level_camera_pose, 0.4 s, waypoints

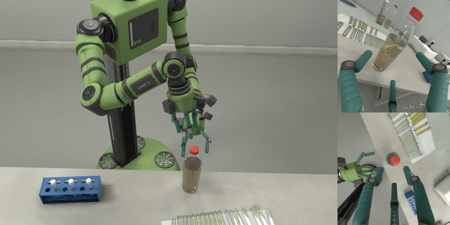R 76 768 698, 22 95 -22, 17 -26 -95, 52. L 100 940 749, -13 18 -98, -52 -85 -9, 102. Camera 1962, 1 70 71, 100 -2 0
R519692425522595478517474405052 L525735437487518402448415491102

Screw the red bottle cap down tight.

done
